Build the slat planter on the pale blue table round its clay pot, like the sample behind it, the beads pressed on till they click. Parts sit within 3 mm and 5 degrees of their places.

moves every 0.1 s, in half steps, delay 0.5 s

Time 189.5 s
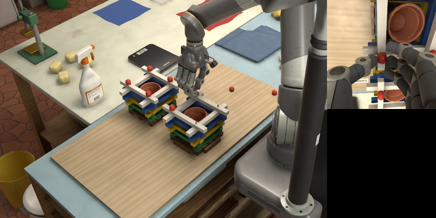C539 R504758599494600495426492433017t500481675i530517677m500520678r470517677e577641550

Rt500496500i500504500m500503500r500504500
Rt500497500
Ri500502500r500502500
Rt500498501i500502501r500502501
Ri500502501m500500499r500502501
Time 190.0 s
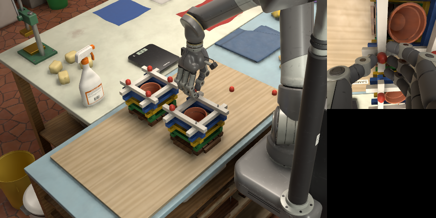C539 R504759599494600495426492433019t500480675i530517677m500521679r470517677e577642551

Rt500498500i500502501r500502501
Rt500499500r500502500
Rt500499500i500501500
Ri500501500r500501500
R500498500
R500488498
R498478496498500500500t500504500i500496500m500496500r500496500e508498494
R500480496t500505500i500495500m500495500
R500486500r500495500
Rt500503499i500498500m500498500r500498500
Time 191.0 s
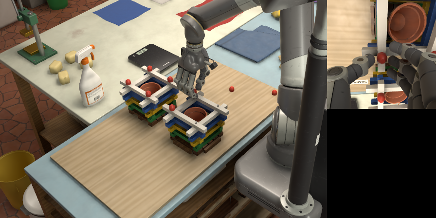C539 R504759599494600495426492433026t500475676i530523678m500524678r470523678e577642551

R500496500t500512496i500494498m500494498r500494498
Rt500504499i500498500m500498500r500499500
Rt500509496i500495498m500495498r500495498
Rt500500502i500497501m500497501r500498501
hold
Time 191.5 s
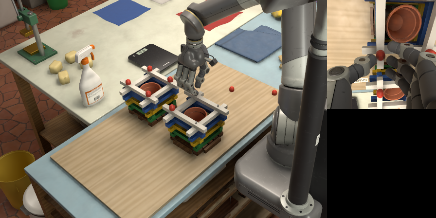C539 R503755598494600494426492433017t500479676i530519678m500519678r470519678e578641549

Rt500499503i500498501m500498501r500498501
Rt500502501i500496500m500496500r500496500
Rt500504500i500495500m500495500r500496500
Rt500504500r500496500
Rt500504500i500496500m500496500r500496500
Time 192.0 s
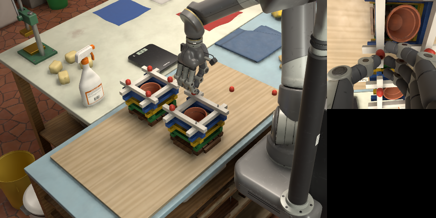C539 R503755598494600494426492433004t500487674i530514677m500514677r470515677e578641549

R500504500t500504498i500498499m500497499r500498499
R500510500t500516492i500491496m500490496r500492497
R500512498t500513495i500494498m500492497r500494498
R502514496t500506498i500498500m500494498r500499500
R502520496t500502499i500503501m500495498r500503501
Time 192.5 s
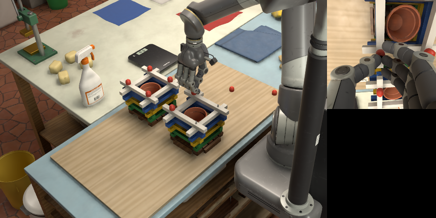C539 R503755598494600494426492433000t500488676i530509678m500510678r470510678e578641549

R502524494i500503501
R502526494498500500500m500495499
R502526494
hold
hold
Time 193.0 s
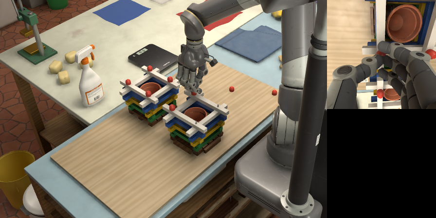C539 R504756598494600495426492433000t500492675i530502676m500510678r470504676e578641550

R502506494
R504488496t500503500
R512472506t500498500i500506501m500500499r500505501
R524466524500502500500t500501501i500502501m500497499r500500501
R544494552502502498500t500506498i500498500m500494498r500498500
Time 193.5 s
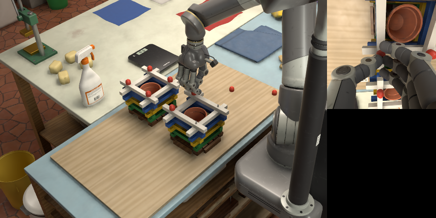C539 R504756598493600495426492433000t500491674i530505677m500511678r470507677e578641549

R564528574502502496500t500511495i500493498m500492497r500494498
R570548582502504496500t500503497i500500499m500498498r500501499
R572556582504504496500t500489500i500514501m500509499r500513501
R570562580504504496500t500480502i500523502m500515500r500521502e526542552
R568566578504504496500t500481502m500515501e526546554
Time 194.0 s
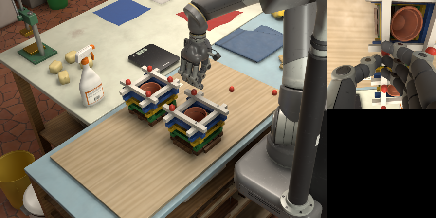C539 R510752604494600495425493434000t500490675i530507678m500510678r470508678e580640548

R568570578i500511500r500510500
R566570576504502496500i500505500m500504500
R564574572506504496500r500502500
R556572566
R540558546
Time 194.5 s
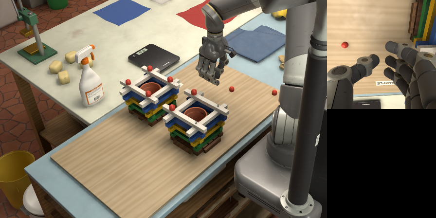C539 R529768627498600497423496437023t500477676i530522678m500523678r470523678e587651562

R522540526502500498500
R508518510
hold
R500500500
hold
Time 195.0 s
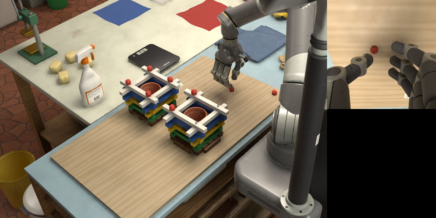C539 R545787645499600499421499438032t500471676i530527678m500527678r470527678e591666575

hold
hold
R500516500
R498534500
R498538500
R500530500
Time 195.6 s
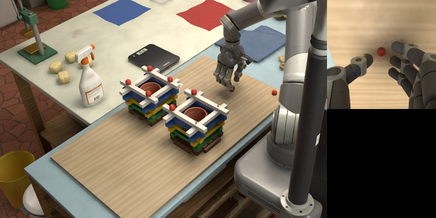C539 R546789647500600500421500438032t500471676i530527678m500527678r470527678e590667576

R500518500
R500506500
hold
hold
Rt500505500i500496500m500495500r500496500
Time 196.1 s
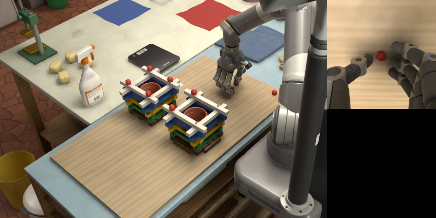C539 R546797647500600500422500438032t500471676i530527678m500527678r470527678e590671579

Rt500510500i500489500m500489500r500489500
Rt500503499i500499500m500498500r500499500
Rt500503500i500498500m500497500r500498500
Ri500499500r500499500
Rt500504499i500496499m500496499r500496499
Rt500503500i500497500m500496500r500497500
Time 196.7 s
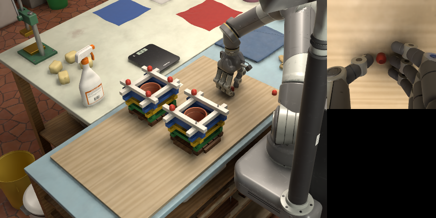C539 R546798647500600500421500438024t500475676i530523678m500522678r470523678e590671579

Rt500501500i500499500m500499500r500499500
Rt500504499i500499500m500497499r500499500
Rt500506497i500498499m500496498r500498499
hold
Rt500506498i500498499m500494498r500498499
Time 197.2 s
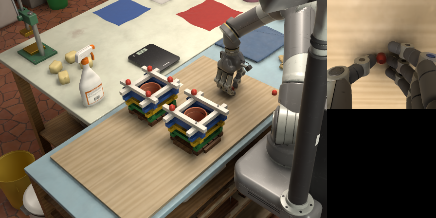C539 R546798647500600500421500438018t500478676i530519678m500520678r470519678e590671579

hold
Rt500504499
Rr500499500
R500498500m500493498
R500486500
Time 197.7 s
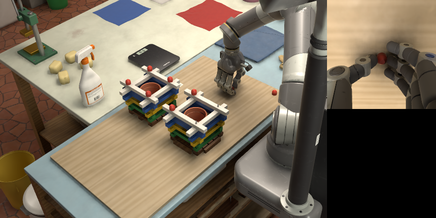C539 R546797647500600500421500438017t500481675i530517677m500520678r470517677e590671579

R498466498e508486488
R496438488
R494418476500500502500
R484412454498500502500
R476420432496500502500
R472432418
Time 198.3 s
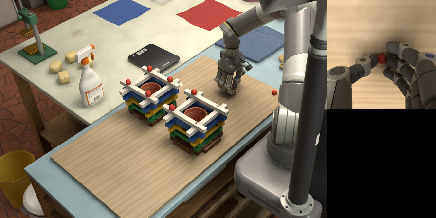C539 R546795647500600500421500438017t500481675i530517677m500520678r470516677e591669578

R470442410498500502500
R468448406496500504500
R468454404e494452432
R468460402496500502500
R466464400496500502500
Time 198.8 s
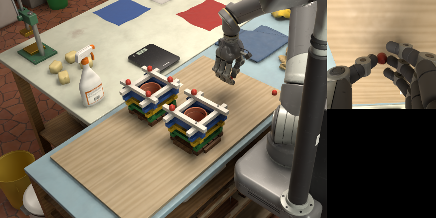C539 R542774634499600499421498438017t500481675i530517677m500520678r470516677e591652562

R464466400496500502500
R464470400496500504500
R466476400
R468482408
R476492432
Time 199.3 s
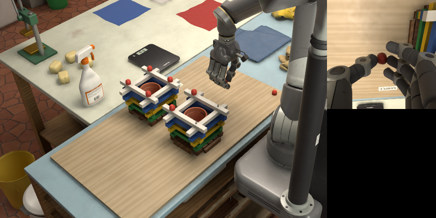C539 R533760607496600498422496438017t500481675i530517677m500520678r470516677e587637541

R486500460
R494502484496500502500
hold
R500500500
hold
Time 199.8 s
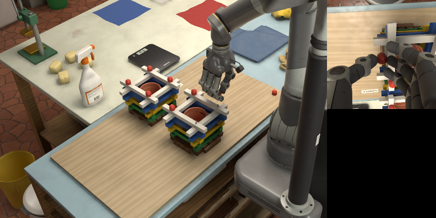C539 R524754581495600497422495438017t500481675i530517677m500520678r470516677e573628515

hold
R506504500
R510508498
R508510496
R504510498
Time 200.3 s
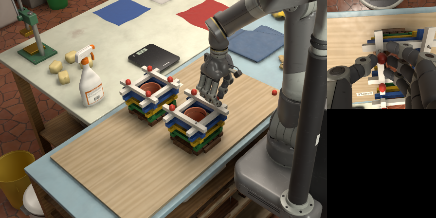C539 R523754577495600496422493438017t500481675i530517677m500520678r470516677e572628513

R502508500
R502508502t500503499m500492497e516502516
R500510500
R500512500
R498510500
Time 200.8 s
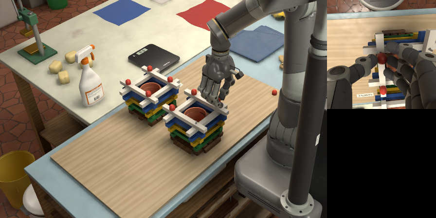C539 R525756577494600495422493438017t500481675i530517677m500520678r470516677e573628514

R500506500m500494498
R502504500t500501500m500498500
Rt500499500i500501500m500501500r500501500
Rt500498500i500503500m500502500r500503500
Rt500497500i500504500m500503500r500504500
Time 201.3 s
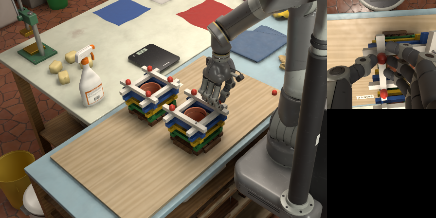C539 R525759577494600495422493438017t500480675i530517677m500520678r470516677e576629519

Rt500497500i500503500
Rr500503500
Rt500498501i500502501r500503501
Rt500498500i500502501r500503501
Ri500502501
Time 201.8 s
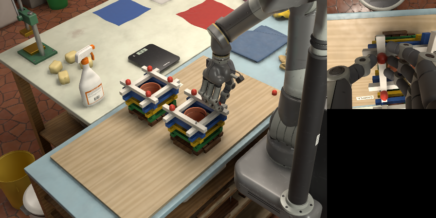C539 R525759577494600496422493438020t500479675i530518677m500522678r470517677e577629519

Rt500499500
Ri500502500r500501500
hold
R498498500i500501500
R498488498498500502500
R498480498t500503500i500497500m500494499r500497500
R498480498t500504500i500496500r500496500
R498486498t500504500i500496500r500496500
R500492500t500499500i500501500m500499500r500501500
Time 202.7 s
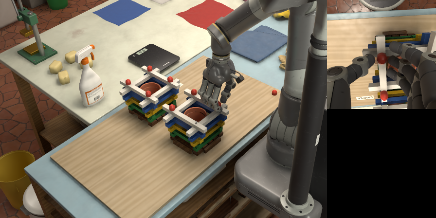C539 R525759577494600496422493438026t500475676i530523678m500524679r470523678e577629519

Rt500507498i500497499m500496499r500497499
R500500500t500502500i500497500m500499500r500498500
Rt500507498i500497499m500497499r500497499
Rt500500501i500499501m500498501r500499501
Rt500502501i500497501m500496501r500497501
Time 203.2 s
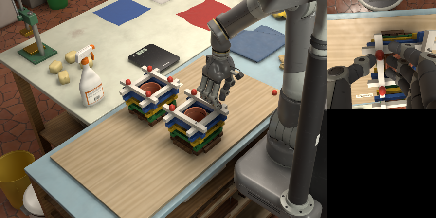C539 R524755576494600495422492438017t500478676i530520678m500519678r470519678e572628513

Rt500502502r500497501
Rt500503501i500495500m500495500r500495500
Rt500505500i500494500m500494500r500495500
Rt500506500i500495500m500494500r500495500
Rt500505500i500495500r500495500
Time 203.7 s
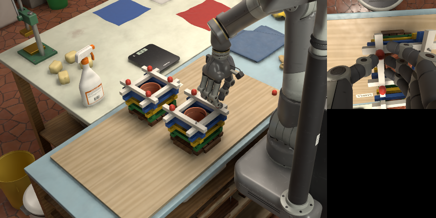C539 R524755576494600495422492438010t500482675i530518678m500516678r470518678e573628513

Rt500504499i500497499m500497499r500498499
R500506500t500516492i500491496m500490495r500491496
R500512500t500512495i500494498m500492497r500494498
R500514500t500505498i500499500m500495498r500499500
R500516498t500503499
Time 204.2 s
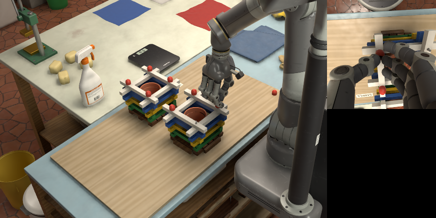C539 R524755576494600495422492438000t500487676i530511678m500509679r470511678e573628513

R500522498
R500526498
R500526496
R500526496m500493499
hold
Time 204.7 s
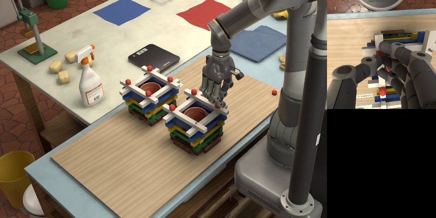C539 R524756577494600495422492438000t500491675i530504676m500510679r470505676e575628516

hold
R500508498
R502492498
R510474506t500498500i500506501m500499499r500505501
R524464518t500488500i500515501m500510499r500514501
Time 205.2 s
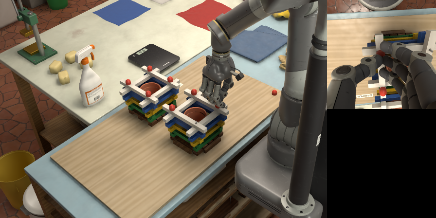C539 R524756577494600495422492439000t500490674i530506677m500510678r470506677e575628517

R546484540502498500500t500482500i500519501m500514499r500519501
R570508560502498498500i500516500m500516500r500516500
R584526572i500509500r500509500
R584536574502500498500t500495500
R580542572504498496500
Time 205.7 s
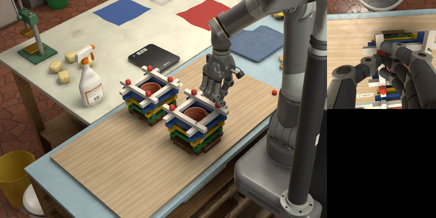C539 R526752578494600495422492438000t500489675i530509677m500510678r470509677e568628509

R580544570504498494500
R582546570
R580548570504498496500
R580550570
R580552570504498496500
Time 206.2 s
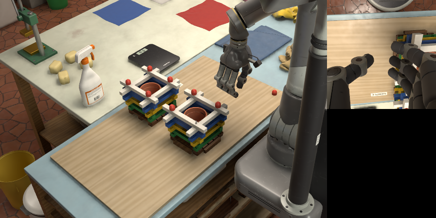C539 R546757595495600496422493437032t500472675i530527678m500526678r470526678e589633528

R578554570504498496500
R576554568504498496500
R572556564504500496500e538552548
R566554558504500496500
R550544542504500498500
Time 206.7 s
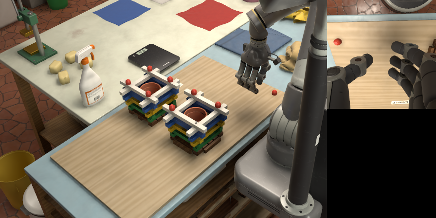C539 R566769613497600497423496436033t500471676i530527678m500527678r470527678e600642543

R526530526
R510514510
R502502504
hold
hold
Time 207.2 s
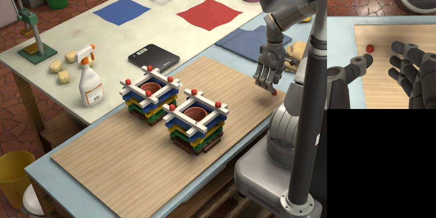C539 R588787633500600499424499435033t500471676i530527678m500527678r470527678e612658559

R500518500
R498534500
R498536502
R500528502
R500518500
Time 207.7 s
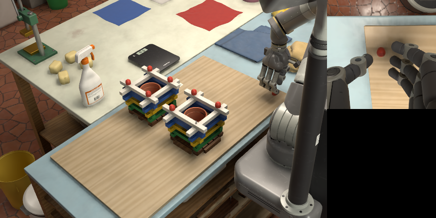C539 R590789635500600500424500435033t500471676i530527678m500527678r470527678e613660560

R500508500
hold
hold
Rt500508500i500492500m500492500r500492500
Rt500501500i500499500m500499500r500500501
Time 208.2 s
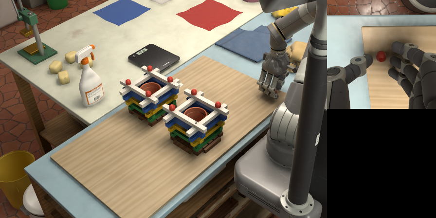C539 R590797635500600500424500435033t500471676i530527678m500527678r470527678e613663564

Rt500504499i500498499m500498499r500499499
Rt500504500i500495500m500495500r500495500
Ri500496500m500496500r500495500
Ri500496501m500496501
Rt500504500i500496500m500496500r500496500
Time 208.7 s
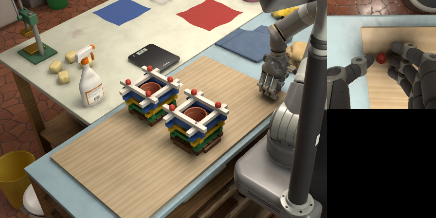C539 R590798635500600500424500435025t500474676i530523678m500523678r470523678e613664564

Rt500499500i500501500m500499500r500499500
Rt500502499i500500499m500499499
Rt500505498i500499499m500497498r500499499
Rt500506498r500498499
Ri500498500m500496499r500498499
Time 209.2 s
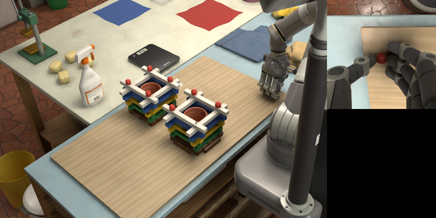C539 R590798635500600500424500435018t500478676i530518678m500520679r470518678e613664564

hold
Rm500495499
Ri500499500m500494498r500499500
R500490500
R500474500
R492450492
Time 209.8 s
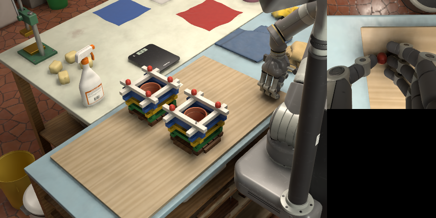C539 R590798635500600500424500435017t500480675i530517677m500520678r470517677e613664564

R480424480
R462414466498500502500
R442420450e474446448
R430432440e468446446
R422442432498500502500e460450446
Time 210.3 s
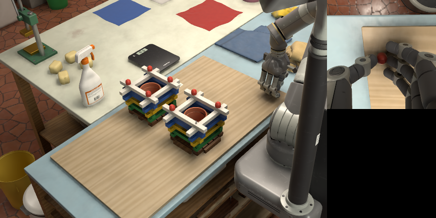C539 R590795635500600500424500435017t500480675i530516677m500520678r470516677e613662563

R420448430496500502500
R418452430
R416456428
R414460426498500504500
R414462426496500504500
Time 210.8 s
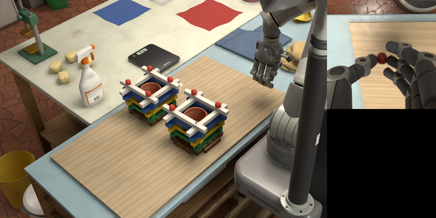C539 R575772622499600500424499435017t500480675i530516677m500520678r470516677e603644545

R416464426
R414468426e444476438
R412472424498500504500
R416476426496500504500
R420480432
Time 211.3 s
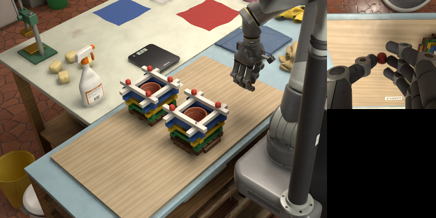C539 R555761604498600499424498435017t500480675i530516677m500520678r470516677e591635532

R422482434e420498426
R418484430498500504500e436504428
R414490426e458506440
R414502428498500504500e492502474
R422512434e522496514
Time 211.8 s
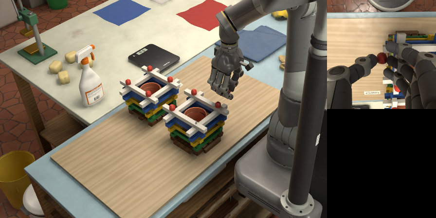C539 R529752581497600497424496435017t500480675i530516677m500520678r470516677e567628508

R450522458e534494544
R476524480e536496560
R488516494e524500542
hold
R500500500
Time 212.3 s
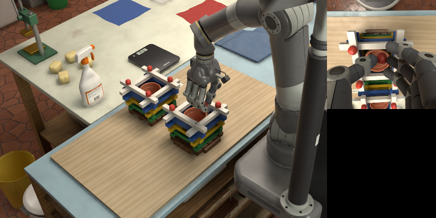C539 R509750563496600497424495435017t500480675i530516677m500520678r470516677e557628495

hold
hold
R504504500
R506508498502500498500
R506510498
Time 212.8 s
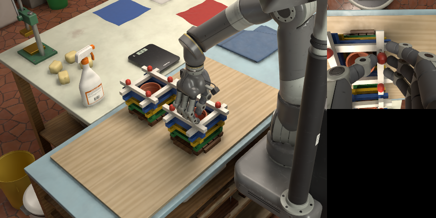C539 R501754556495600496424493435017t500480675i530516677m500520678r470516677e564628504

R504510498
R502510500
R500508500
R502510500
R500512498e520502534
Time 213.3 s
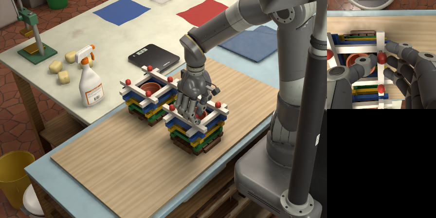C539 R502755556495600497424494435017t500480675i530516677m500520678r470516677e564628504

R500510500
R500506502t500502500m500495499
R500504500t500501500m500498500
Rt500499500i500501500m500501500r500501500
Rt500498500i500503500m500502500r500503500
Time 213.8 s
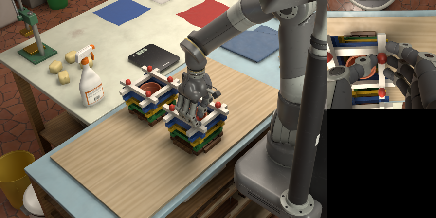C539 R503758556496600497424495435017t500480675i530516677m500520678r470516677e567628511

Rt500497500i500504500m500503500r500504500
hold
Rt500498500i500504501r500504501
Rt500498501r500504501
hold
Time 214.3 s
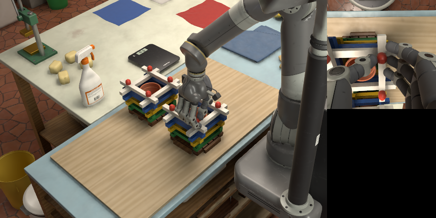C539 R503759556495600497424494435019t500479675i530517677m500521679r470516677e569628514

Rt500498500i500502500
Rt500499500
Rr500501500
hold
R500498498
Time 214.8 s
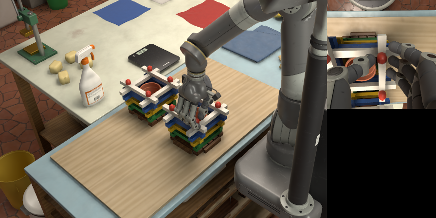C539 R503759556495600497424494435025t500475676i530522678m500524679r470522678e569628514

R500488498496500502500
R500480498494500504500t500504500i500496500m500494499r500496500
R500480500t500505500i500495500e466498442
R498486500t500505500r500495500
R498492500t500504499i500499500r500498500
Rt500512496i500494498m500494498r500494498
Rt500503499i500498500m500498500r500499500
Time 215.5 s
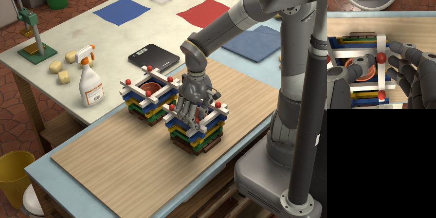C539 R503758556494600495424492435026t500475676i530523678m500524679r470523678e566628508

Rt500508497i500495499m500496499r500496499
Rt500500502i500497501m500498501r500497501
R500500500t500500502i500497501m500497501
Rt500500502i500497501m500497501r500497501
Rt500502501i500495500m500496500r500496500
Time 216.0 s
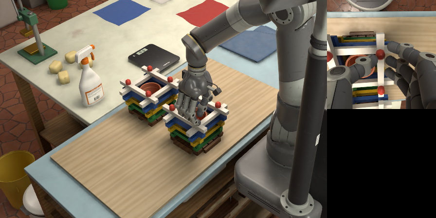C539 R503755556494600494424491435008t500484674i530517677m500516677r470516677e563628503

Rt500504501i500495500m500495500r500495500
Rt500504500i500495500m500495500r500495500
R500504500t500505498i500497499m500497499r500497499
R502512500t500517491i500490496m500490496r500491496
R502514502t500513494i500493497m500492497r500494497
